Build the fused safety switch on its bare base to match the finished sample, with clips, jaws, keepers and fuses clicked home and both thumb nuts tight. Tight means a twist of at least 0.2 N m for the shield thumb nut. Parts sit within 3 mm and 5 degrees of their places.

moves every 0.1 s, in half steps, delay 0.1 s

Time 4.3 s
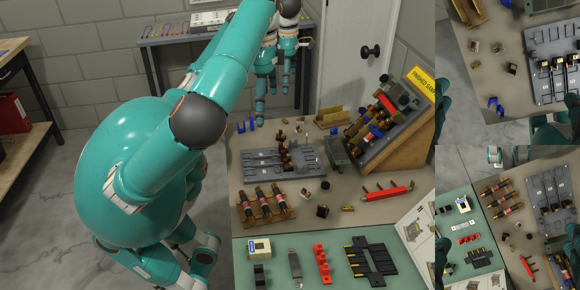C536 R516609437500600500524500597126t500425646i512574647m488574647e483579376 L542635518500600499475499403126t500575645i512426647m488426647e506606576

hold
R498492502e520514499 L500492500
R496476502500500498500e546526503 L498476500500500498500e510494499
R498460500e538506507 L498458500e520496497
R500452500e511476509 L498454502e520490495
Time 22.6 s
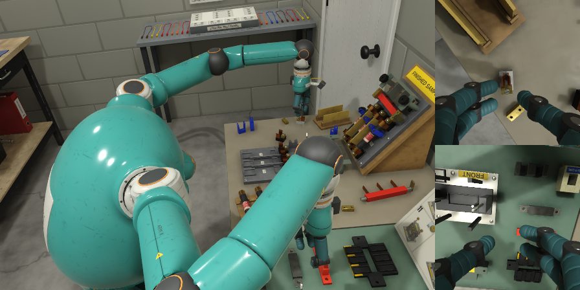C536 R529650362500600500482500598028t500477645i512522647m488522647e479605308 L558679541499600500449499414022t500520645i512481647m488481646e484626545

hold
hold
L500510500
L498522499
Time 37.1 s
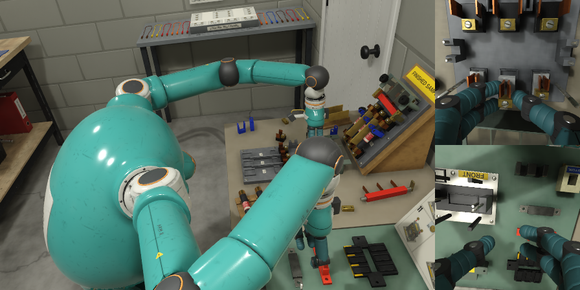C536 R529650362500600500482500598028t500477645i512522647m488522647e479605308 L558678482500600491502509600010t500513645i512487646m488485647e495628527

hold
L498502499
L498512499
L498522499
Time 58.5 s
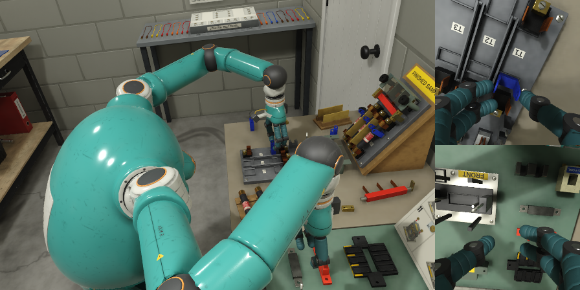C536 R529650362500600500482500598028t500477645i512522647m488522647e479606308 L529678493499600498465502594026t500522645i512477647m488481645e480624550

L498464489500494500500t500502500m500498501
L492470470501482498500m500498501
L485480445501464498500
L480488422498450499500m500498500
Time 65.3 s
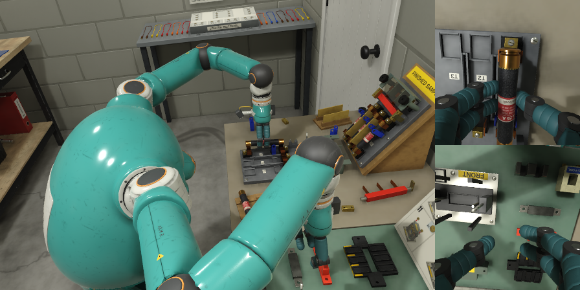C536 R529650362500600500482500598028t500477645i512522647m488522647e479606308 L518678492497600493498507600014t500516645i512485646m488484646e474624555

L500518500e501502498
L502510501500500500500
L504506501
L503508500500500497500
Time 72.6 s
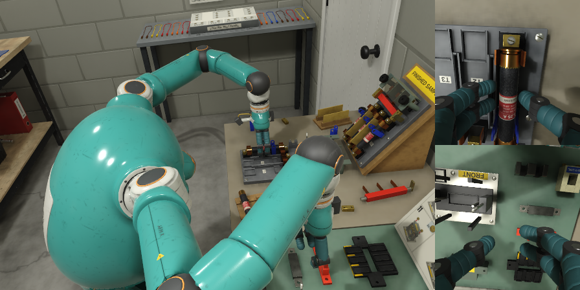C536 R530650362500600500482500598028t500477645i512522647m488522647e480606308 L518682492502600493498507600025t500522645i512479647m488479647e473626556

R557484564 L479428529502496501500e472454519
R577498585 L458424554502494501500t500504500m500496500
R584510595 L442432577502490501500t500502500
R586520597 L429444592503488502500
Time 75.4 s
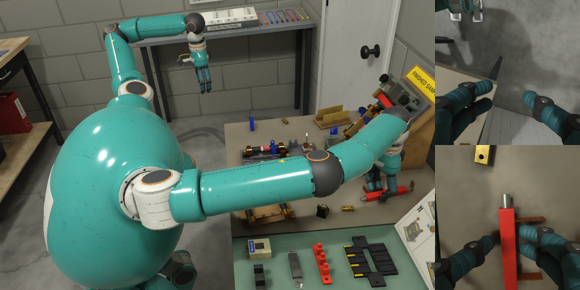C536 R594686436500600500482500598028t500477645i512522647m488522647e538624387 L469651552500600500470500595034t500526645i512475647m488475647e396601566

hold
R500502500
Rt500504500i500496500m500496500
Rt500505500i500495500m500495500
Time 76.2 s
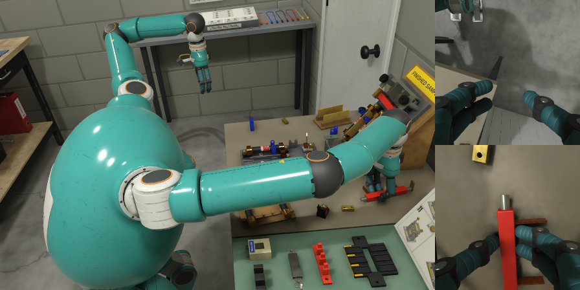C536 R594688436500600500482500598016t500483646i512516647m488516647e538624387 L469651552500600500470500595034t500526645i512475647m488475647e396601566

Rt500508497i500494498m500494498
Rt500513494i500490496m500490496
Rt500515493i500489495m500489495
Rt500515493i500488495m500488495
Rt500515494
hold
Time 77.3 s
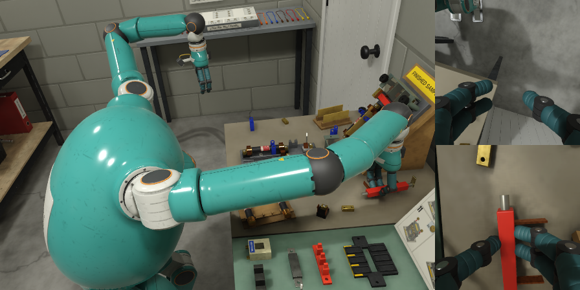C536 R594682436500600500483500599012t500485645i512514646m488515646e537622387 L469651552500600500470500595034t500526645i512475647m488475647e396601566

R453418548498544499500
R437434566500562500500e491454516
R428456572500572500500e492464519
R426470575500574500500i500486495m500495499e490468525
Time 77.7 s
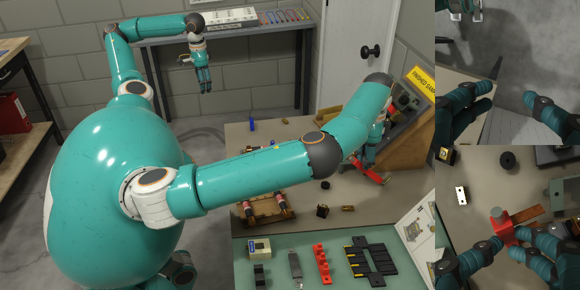C536 R583666447501600500520500598005t500488644i512515646m488506643e536613388 L469651552500600500470500595034t500526645i512475647m488475647e396601566

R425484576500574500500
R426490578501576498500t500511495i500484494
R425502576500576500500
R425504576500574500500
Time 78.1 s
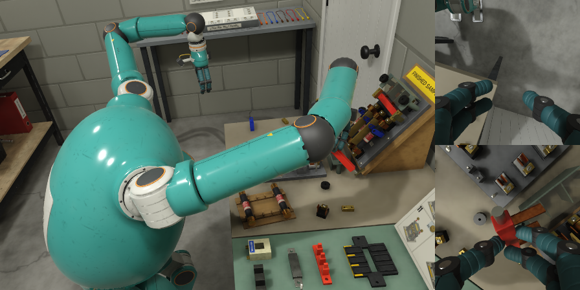C536 R567663463501600499568500573003t500489644i512516646m488503642e534607395 L469651552500600500470500595034t500526645i512475647m488475647e396601566

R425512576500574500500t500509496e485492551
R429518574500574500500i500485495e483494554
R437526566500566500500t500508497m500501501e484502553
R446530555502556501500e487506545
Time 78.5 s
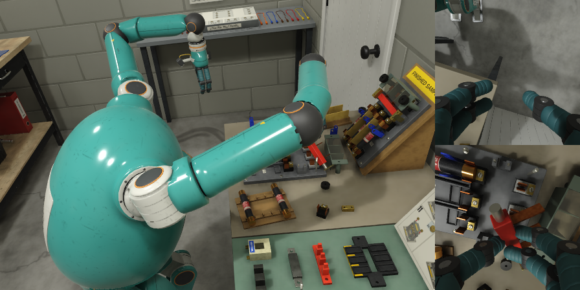C536 R551666479500600498596500528004t500488644i512516647m488503642e531606406 L469651552500600500470500595034t500526645i512475647m488475647e397601567

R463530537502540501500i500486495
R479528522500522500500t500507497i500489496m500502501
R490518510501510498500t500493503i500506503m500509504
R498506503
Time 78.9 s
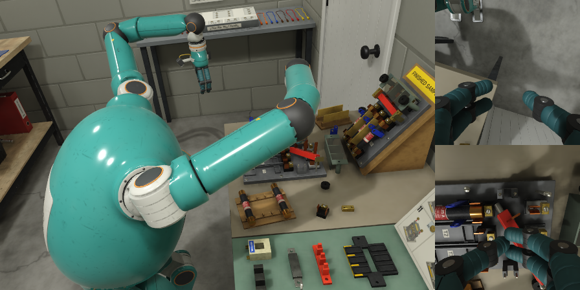C536 R543672486500600498600500503000t500494642i512505643m488505644e529608414 L469651552500600500470500595034t500526645i512475647m488475647e396601566

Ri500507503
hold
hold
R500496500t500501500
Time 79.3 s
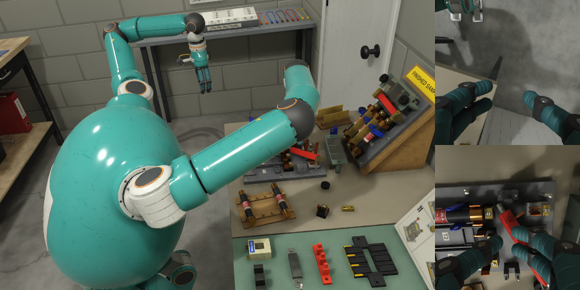C536 R543673486500600499600500503009t500486645i512513647m488512647e529608414 L469651552500600500470500595034t500526645i512475647m488475647e396601566

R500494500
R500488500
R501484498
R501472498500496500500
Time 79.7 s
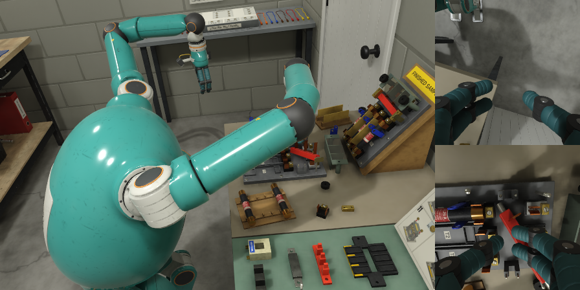C536 R543671486500600499600500503008t500487645i512513647m488512647e529607414 L469651552500600500470500595034t500526645i512475647m488475647e396601566

R501464498500488500500t500496500i500504500m500504500
R501458498503468500500t500490500i500509500m500510500
R504460498504448501500
R505466496506434502500i500506500
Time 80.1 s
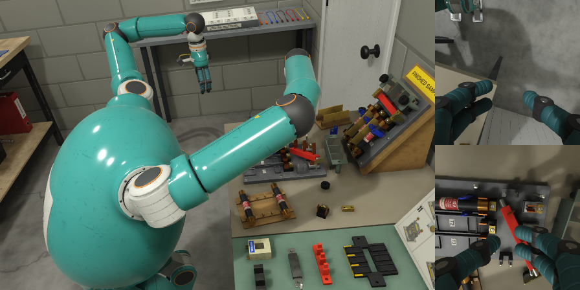C536 R544663486501600501598499519019t500481645i512518647m488518647e528605413 L469651552500600500470500595034t500526645i512475647m488475647e396601566

R506476495506428502500e505498486
R505484494506426502500t500499500e505498486
R504488495506424502500e505504489
R505492496505424504500e505512494
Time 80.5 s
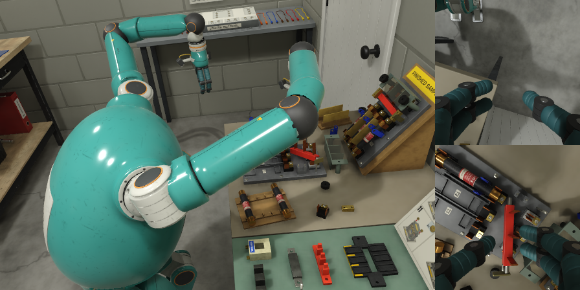C536 R545658485498600504579499561027t500477645i512522647m488522647e529604410 L469651552500600500470500595034t500526645i512475647m488475647e396601566

R506494495505426506500e504512498
R505498496505426506500
R505498496504426505500
R505498496504426505500
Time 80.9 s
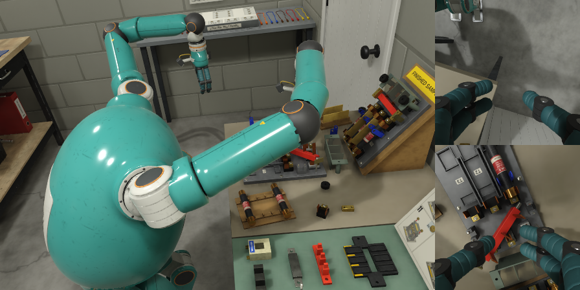C536 R546657484491599506528497596027t500477645i512522647m488522647e530607409 L469651552500600500470500595034t500526645i512475647m488475647e396601566

R505498496503426507500
R505500496501424506500
R505502496500424507500e489506532
R504504498498426506500
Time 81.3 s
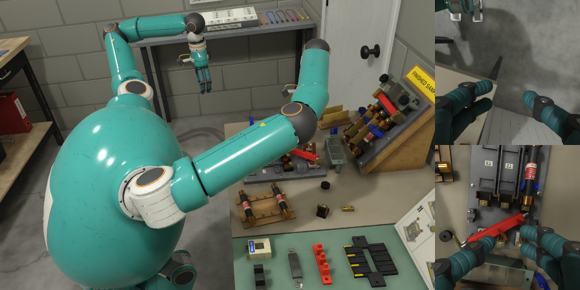C536 R547657483485599500474496596027t500477645i512522647m488522647e530610413 L469651552500600500470500595034t500526645i512475647m488475647e396601566

R506504499498426506500
R504502498498424506500
R505504496498424506500
R505504496496426505500
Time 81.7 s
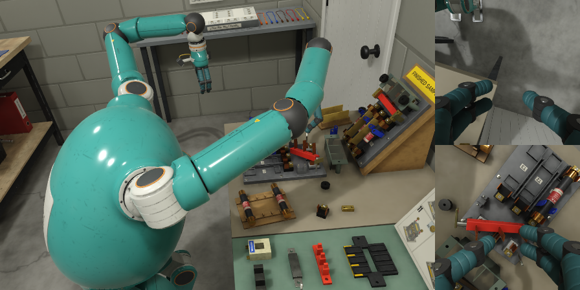C536 R548657482483598490427494568027t500477645i512522647m488522647e527611420 L469651552500600500470500595034t500526645i512475647m488475647e396601566

R504506498495426504500e479498529
R501506498495424504500
R502508497495424504500
R504510498496426502500
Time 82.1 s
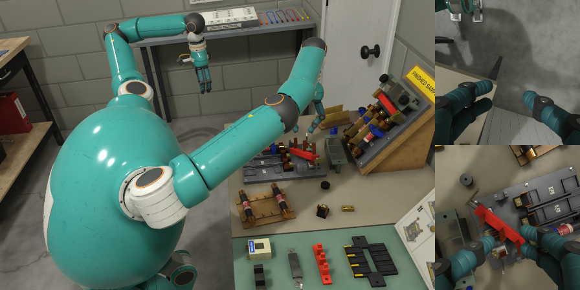C536 R549659482489597478402493520027t500477645i512522647m488522647e523612427 L469651552500600500470500595034t500526645i512475647m488475647e396601566

R502510497494426501500
R502510497494428501500e502494494
R502510497494434501500e504492491
R502510497496450499500
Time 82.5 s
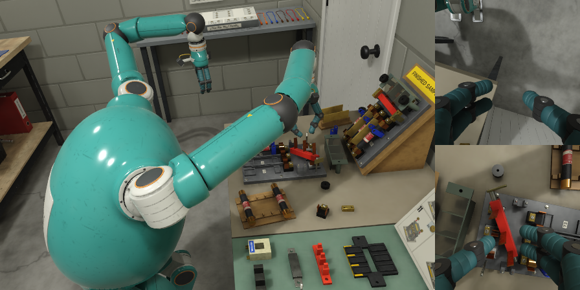C536 R549661481500596472404492473027t500477645i512522647m488522647e522612428 L469651552500600500470500595034t500526645i512475647m488475647e396601566

R502512497497468500500
R501506498500484500500
R500502500500494500500
hold
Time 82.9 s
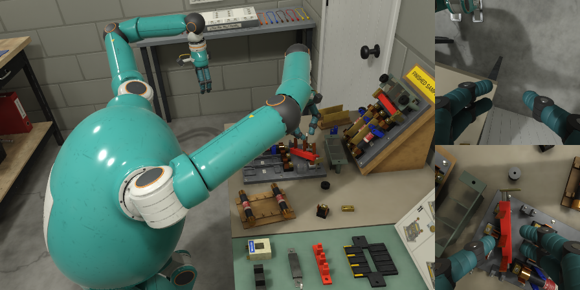C536 R550662480508595471415492448027t500477645i512522647m488522647e524611425 L469651552500600500470500595034t500526645i512475647m488475647e396601566

hold
R506510502496504505500
R512520501493508510500
R511532495494508508500
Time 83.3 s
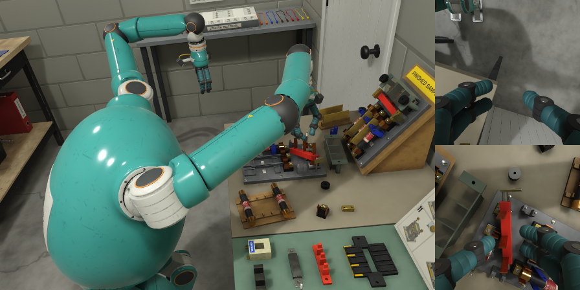C536 R551664480505595469414489450027t500477645i512522647m488522647e523612427 L469651552500600500470500595034t500526645i512475647m488475647e396601566

R507538490495504504500
R505542486
R502546484
R501540486
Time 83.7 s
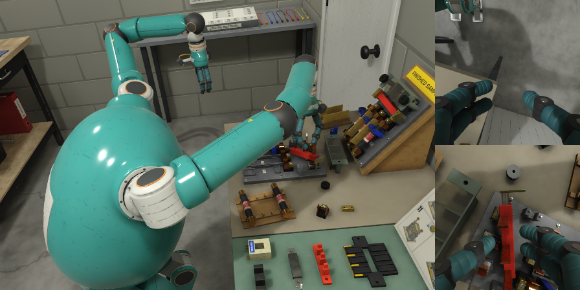C536 R552672478502594466413484453027t500477645i512522647m488522647e522618429 L469651552500600500470500595034t500526645i512475647m488475647e396601566

R501532488
R500520493
R499514494
hold
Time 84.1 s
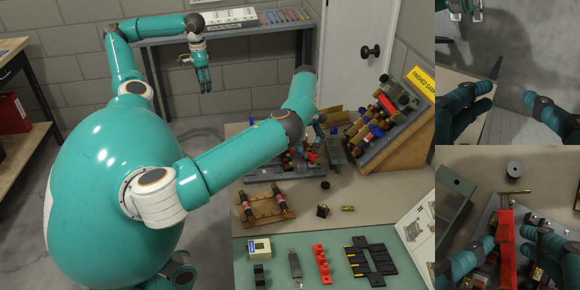C536 R552678476502594466413485452027t500477645i512522647m488522647e525621425 L469651552500600500470500595034t500526645i512475647m488475647e396601566

hold
hold
Rt500505500i500495500m500494500
hold
Rt500505500i500495500m500494500
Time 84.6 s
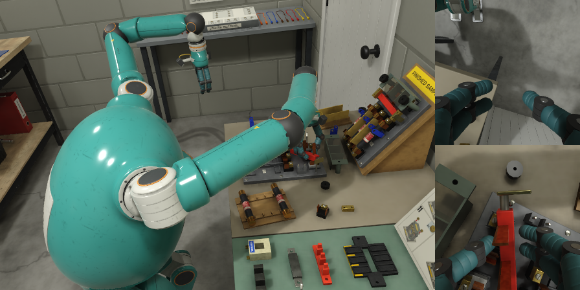C536 R552679476502594466413485452023t500479645i512520647m488520647e526622425 L469651552500600500470500595034t500526645i512475647m488475647e396601566

Rt500505500i500495500m500494500
Rt500501499i500499499m500498499
Rt500507497i500495498m500494497
Rt500513495i500491497m500490496
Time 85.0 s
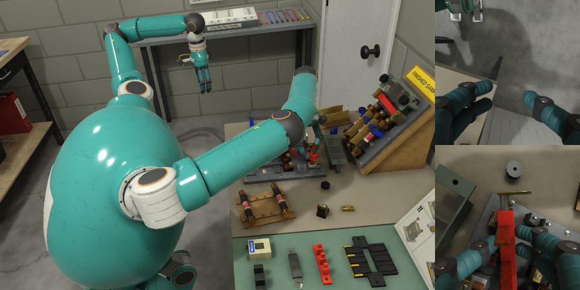C536 R552679476502594466413485452016t500482645i512516646m488515647e526622425 L469651552500600500470500595034t500526645i512475647m488475647e396601566

Rt500516494i500489496m500488495
Rt500514494
Rt500514494i500489496m500487495
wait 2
R502482501500502503500
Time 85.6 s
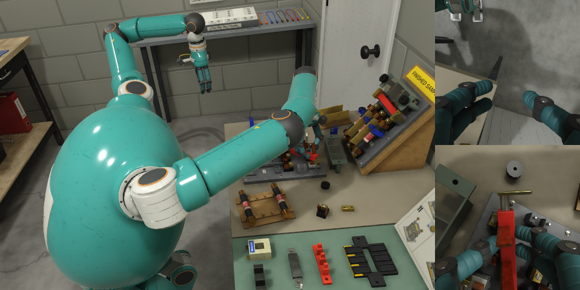C536 R552679476502594466413485452012t500485645i512515646m488514646e526622425 L469651552500600500470500595034t500526645i512475647m488475647e396601566

R502466501504504505500
R502456501507510510500
R498456499511518515500e501478496
R494468501512524518500
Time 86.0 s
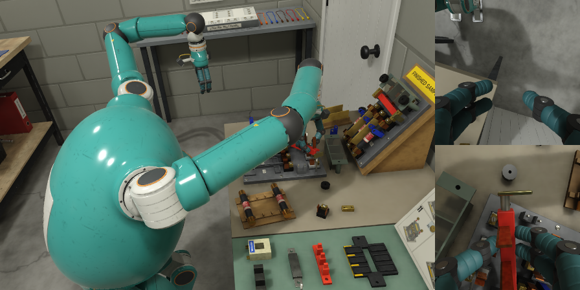C536 R552673476497595469412482455012t500485645i512514646m488514646e525619425 L469651552500600500470500595034t500526645i512475647m488475647e396601566

R491484499510528520500
R488498499509530519500
R488500499507530517500
R488502499507528517500
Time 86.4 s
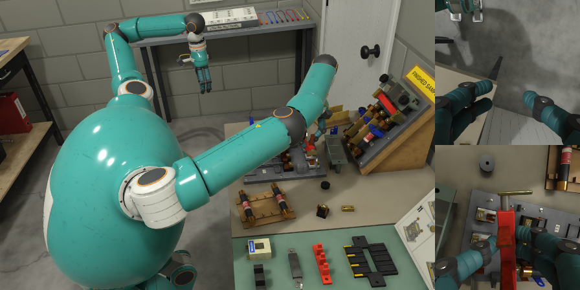C536 R550669476476595480408471474012t500485645i512514646m488514646e526619423 L469651552500600500470500595034t500526645i512475647m488475647e396601566

R488506499509528519500
R487512501509528519500
R488520499509528519500
R491528499508522513500
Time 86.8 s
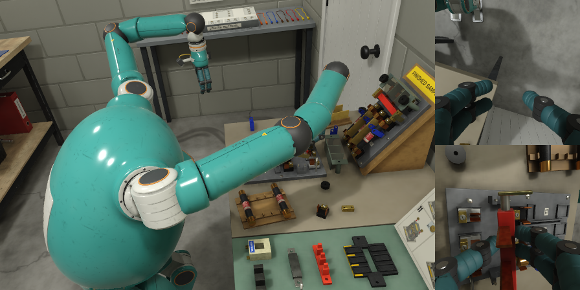C536 R547670476460591492409460491012t500485645i512514646m488514646e529622419 L469651552500600500470500595034t500526645i512475647m488475647e396601566

R494534498506514509500
R496522499504506505500
R498508499
hold
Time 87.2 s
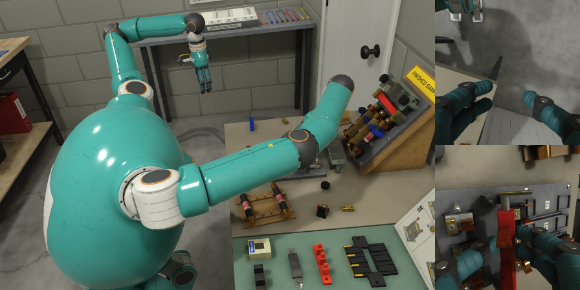C536 R546676476454589500411454498012t500485645i512514646m488514646e531628414 L469651552500600500470500595034t500526645i512475647m488475647e396601566

hold
R501504498501498498500
R501508498502498497500
R501514498
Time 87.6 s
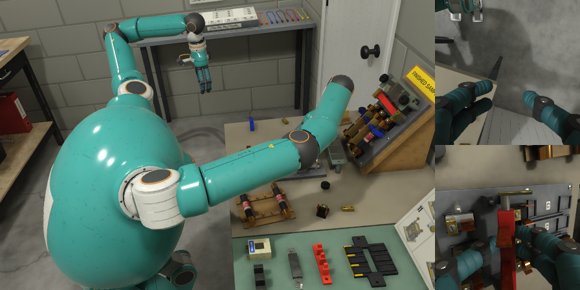C536 R546676476455589500411455497012t500485645i512514646m488514646e532628413 L469651552500600500470500595034t500526645i512475647m488475647e396601566

R500518500e502502497
R499522502
R500520500
R500516500
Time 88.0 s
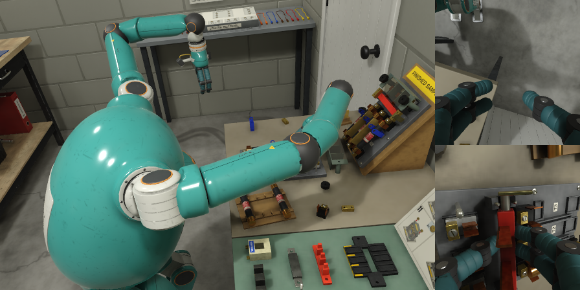C536 R546681476456590500410456497012t500485645i512514646m488514646e532629412 L469651552500600500470500595034t500526645i512475647m488475647e397601566

R500510500
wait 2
R500500500
Rm500488496
Rt500511496i500491497m500491497
Rt500504499i500497499m500497499
